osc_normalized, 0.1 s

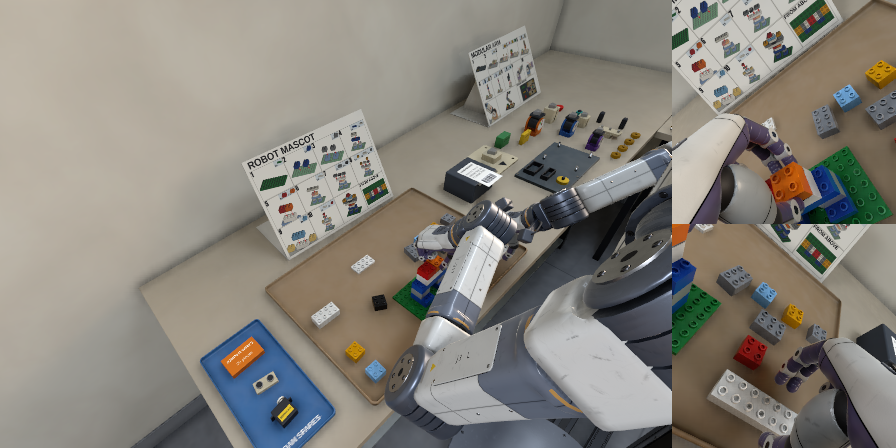R 365 -222 54, 0 0 -100, 100 -3 0, 48, tips 15 15 124, 24 78 126, 7 78 125, -10 40 66, -22 39 60. L 424 -44 108, 1 0 -100, -100 -2 -1, 26, tips 14 -26 124, 24 -66 125, 6 -67 125, -10 -43 56, -22 -42 50. Base. Camera 114 480 784, 58 -45 -68, -66 -74 -8

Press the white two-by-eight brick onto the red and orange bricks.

[0.000, 0.000, 0.000, 0.000, 0.000, 0.000, 0.00, 0.000, 0.000, 0.000, 0.000, 0.000, 0.000, 0.000, 0.000, 0.000, 0.000, 0.000, 0.000, 0.000, 0.000, 0.000, 0.001, -0.001, -0.011, 0.000, 0.000, 0.000, 0.78, 0.000, 0.000, 0.000, 0.000, 0.000, 0.000, 0.000, 0.000, 0.000, 0.000, 0.000, 0.000, 0.000, 0.000, 0.000, 0.000, 0.000, 0.000]
